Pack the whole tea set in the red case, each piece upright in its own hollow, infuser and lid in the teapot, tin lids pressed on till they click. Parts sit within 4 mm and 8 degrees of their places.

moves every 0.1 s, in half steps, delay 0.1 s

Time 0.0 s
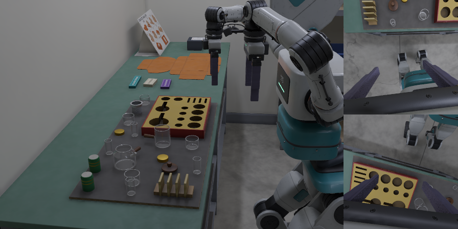C525 R540645648500600500495500400128e587590706 L563626560500600500505500600128e583573489

hold
B502500505
B506500518
B511500534
B516501548
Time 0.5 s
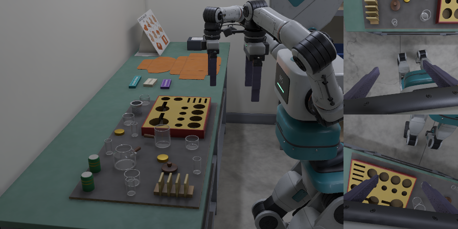C525 R533644641500600500502500400128e578590703 L562626555500600500498500600128e587573487

R498500497 L499500498 B519501558
B521501564
B521501565
B520501560
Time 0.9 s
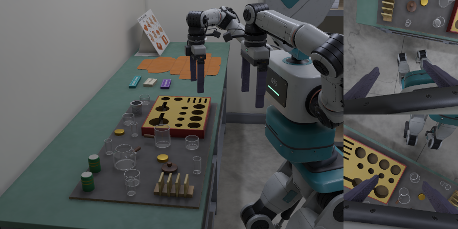C525 R517644623500600500520500402128e548590690 L560626543500600500481500598128e598573479

L502500499 B517501550
B512501538
R501500502 L501500502 B507500522
hold
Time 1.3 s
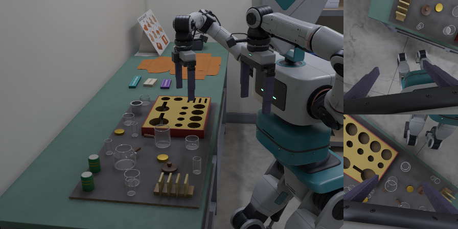C525 R508644608500600500532500405128e531590678 L561626534500600500469500595128e606573476

R500500504
hold
hold
hold
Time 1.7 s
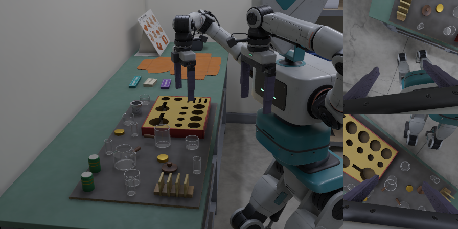C525 R508644609500600500531500405128e531590679 L561626535500600500469500595128e606573476

L498500501
hold
hold
R503522498500500500460 L498504475
R508546497500498500460 L497510447
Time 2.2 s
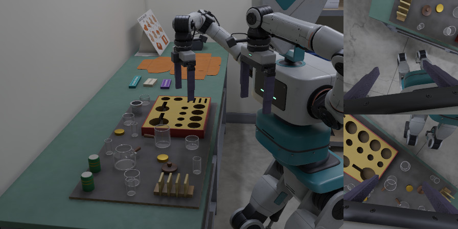C525 R508645609500600500531500405128e531591679 L561626534500600500469500595128e606574475

R511568495500498500460 L497524424
R514584491500498500500e489522505 L497534409e533550448
R515590490500498500460e487522501 L498542404e539554449
R516592492500496500468e484526501 L498544404e537558453
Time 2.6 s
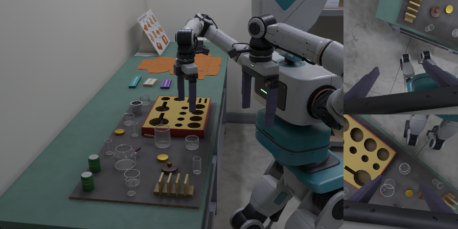C525 R511662607500600500533500405088e528596680 L560632516500600501469499595128e613585463

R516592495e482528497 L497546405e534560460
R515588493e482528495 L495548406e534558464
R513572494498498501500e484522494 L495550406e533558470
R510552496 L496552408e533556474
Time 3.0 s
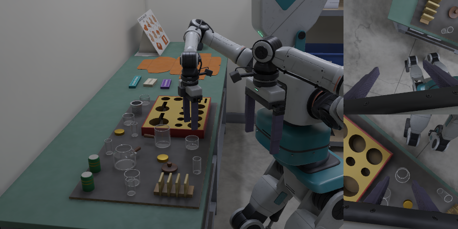C525 R514682606500600500534500406066e524601679 L559643495500600501469499595128e620599455

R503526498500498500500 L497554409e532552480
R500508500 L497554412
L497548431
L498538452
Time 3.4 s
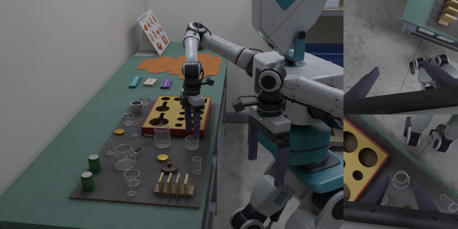C525 R515687605500600500535500407066e523602678 L558655476501600501469499595128e626609451

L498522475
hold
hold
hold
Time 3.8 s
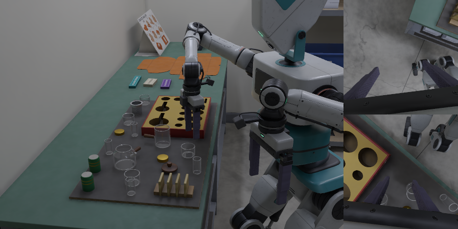C525 R515687605500600500535500407066e523602678 L558659471500600500469500595128e627611451

hold
hold
R494496480
R488492458
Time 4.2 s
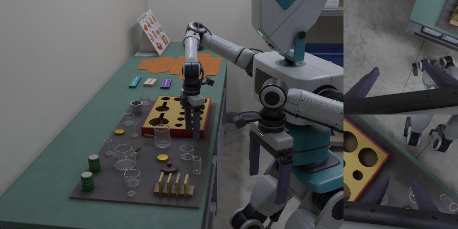C525 R514686602500600500536500407066e522602676 L558659471500600500469500595128e627611451

R481494436 L499500498
R475500423
R478506431
R485508450e486498452
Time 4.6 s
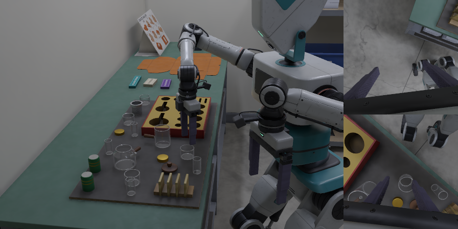C525 R509686589500600501536501407066e516601661 L558659471500600500469500595128e627611451

R493504474e495496477
Re500498496
hold
hold
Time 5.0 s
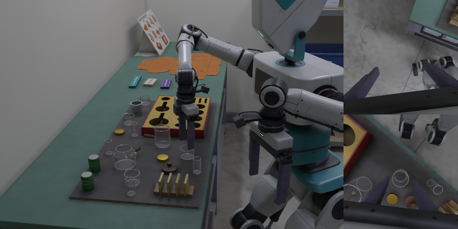C525 R509687585500600500535500406066e515600658 L558659471500600500469500595128e627611451

hold
R498528501
R499552503
R501544502
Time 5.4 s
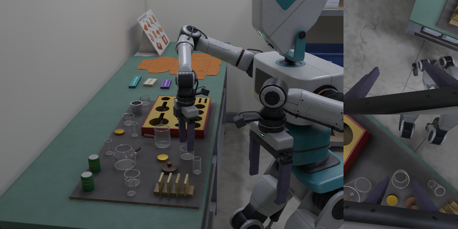C525 R508692586500600500535500406066e514603657 L558659471500600500469500595128e627611451

R500522500
R500508500
hold
hold
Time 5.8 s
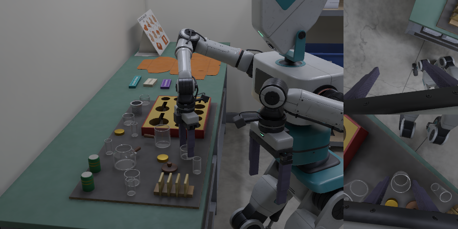C525 R509696586500600500535500407066e514605657 L558659471500600500469500595128e627611451

R500500500500500500482
hold
hold
hold
hold
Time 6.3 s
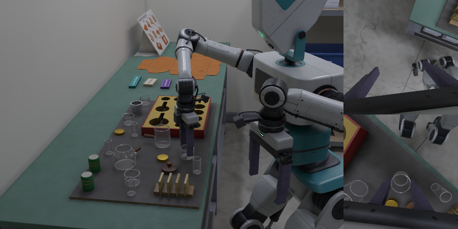C525 R508696586500600500535500407052e514605657 L558659471500600500469500595128e627611451

hold
R502480503
R504460514
R508454542e522478550
R513458570e532484577 L500500500
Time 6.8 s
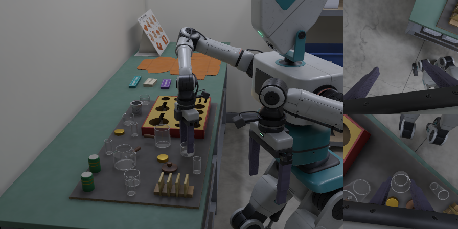C525 R509690588500600500536500407051e516601663 L558659471500600500469500595128e627611451

R517462586499502498500e540496593
R518464593e547502593
R519468594502500499500
R518474595
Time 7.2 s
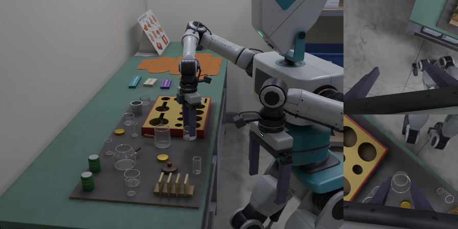C525 R513681607500600499535499406051e527602684 L558659471500600500469500595128e627611451

R517484598
R519494597
R517504584
R513512565
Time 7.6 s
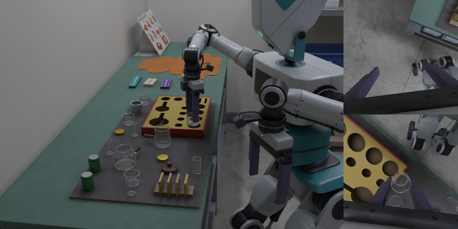C525 R517678628500600498535498406051e541614703 L558659471500600500469500595128e627611451

R506516539
R501518513
R501518502
R500514500
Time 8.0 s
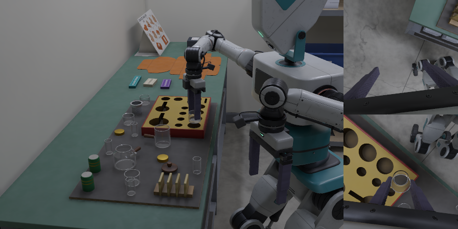C525 R519682635500600500535500406051e545618706 L558659471500600500469500595128e627611451

hold
hold
R499500498
hold
hold
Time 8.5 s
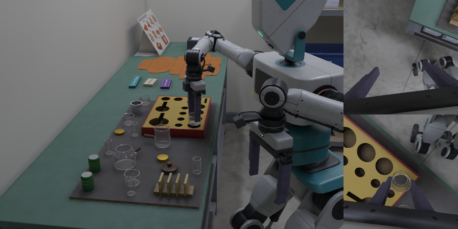C525 R519683635500600500535500406051e545618706 L558659471500600500469500595128e627611451

R497506499
R493512497
R496516498
R500518500
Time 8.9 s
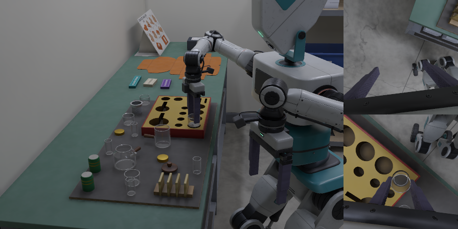C525 R518686635500600500535500406051e544618705 L558659471500600500469500595128e627611451

R500520500e500500500
R500522500e499498498
R500520500
R500516500
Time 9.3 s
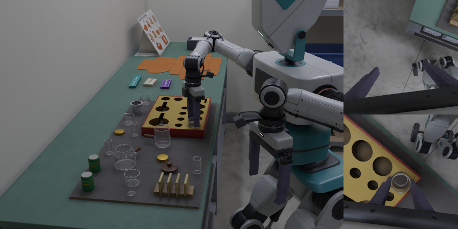C525 R518690635500600500535500406051e544618705 L558659471500600500469500595128e627611451

hold
hold
hold
R500502500500500500510
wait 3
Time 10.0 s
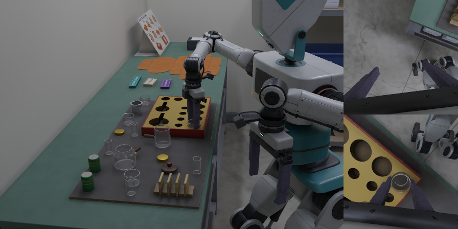C525 R518691635500600500535500406057e544618705 L558659471500600500469500595128e627611451

hold
hold
R501490497
R501466497
R494450509500504500500
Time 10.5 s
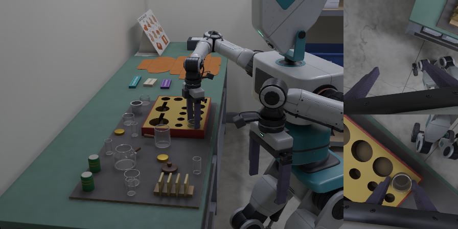C525 R518689635500600500535500406061e544618705 L558659471500600500469500595128e627611451

R482454528500510500500
R468468551498518501500
R452480573499526503500
R443488586501532502504
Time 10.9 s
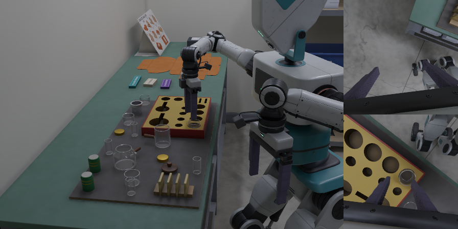C525 R512680643499600499525499403061e551623710 L558659471500600500469500595128e627611451

R442494589501534502500
R442498589502532503500
R442500589502532503500
R441500590502534503500
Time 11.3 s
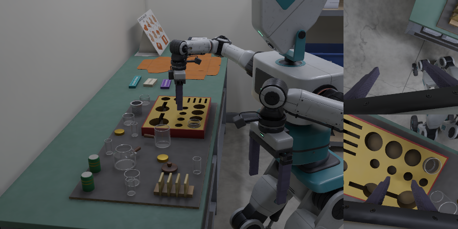C525 R500679663498600499500499400065e556628713 L558659471500600500469500595128e627611451

R441502590502534503500
R441504590502534503500
R441504590502532503500
R441504590505532504500
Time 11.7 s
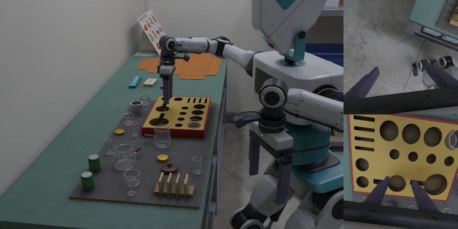C525 R486679685496600500471499404065e556628713 L558659471500600500469500595128e627611451

R439506591505534504500
R440508588503534505500
R440510588503532505500e469474482
R438510589505532504500
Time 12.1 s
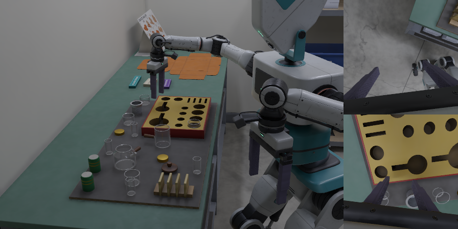C525 R475681703495600502450499413065e550624710 L558659471500600500469500595128e627611451

R438510589505532504500
R448518578504528502500
R458522560504522502500
R471516537505514504500
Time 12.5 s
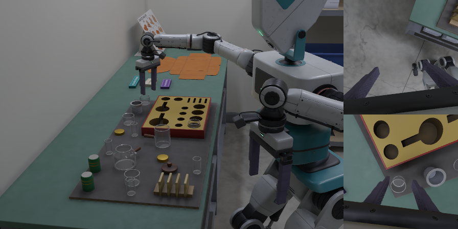C525 R463684721495600504432500427065e538620702 L558659471500600500469500595128e627611451

R485506514
hold
hold
hold
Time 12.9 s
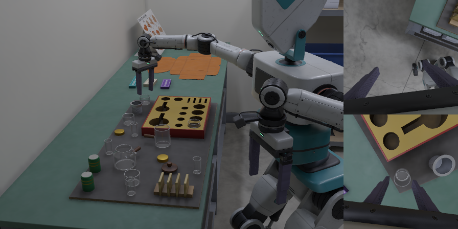C525 R460686724494600506429500429065e537620701 L558659471500600500469500595128e627611451

R496528498500500500500
R495552496
R496544498
R498522497
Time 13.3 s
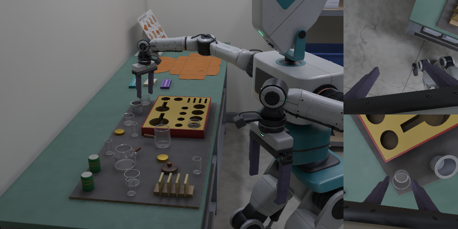C525 R460693724494600506429500430065e536622700 L558659471500600500469500595128e627611451

R499508498
hold
hold
R500500500500500500483
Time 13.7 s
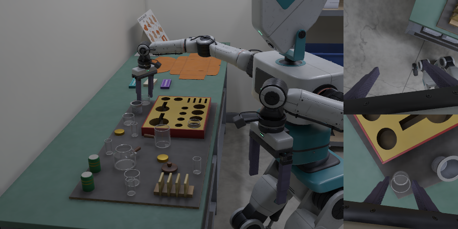C525 R460695724494600506429500430065e536622700 L558659471500600500469500595128e627611451

hold
hold
hold
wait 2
R507474500500502500500
